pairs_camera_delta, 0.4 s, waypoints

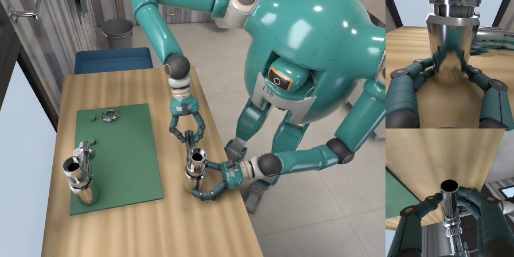R -11 31 838, 14 89 43, 99 -16 1, 25, tips 0 -21 145, 12 21 146, -12 20 146. L 10 170 799, -97 24 5, -16 -77 62, 54, tips 0 36 145, 12 -35 146, -12 -35 146. Base. Camera 1508, 7 -63 -77

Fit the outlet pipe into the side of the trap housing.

R: position x=+3 y=+16 z=-12 rotation rx=+0.7 ry=-0.1 rz=+0.6 grip=-14 thumb thumb_x=+0 thumb_y=+22 thumb_z=-10 index index_x=+0 index_y=-17 index_z=-6 middle middle_x=+0 middle_y=-17 middle_z=-6 | L: position x=+0 y=+0 z=+0 rotation rx=-0.3 ry=+0.5 rz=-0.4 grip=-15 thumb thumb_x=+0 thumb_y=-38 thumb_z=-14 index index_x=+0 index_y=+31 index_z=-9 middle middle_x=+0 middle_y=+31 middle_z=-9 | base forward=+0 left=+0 turn_left=+0.0
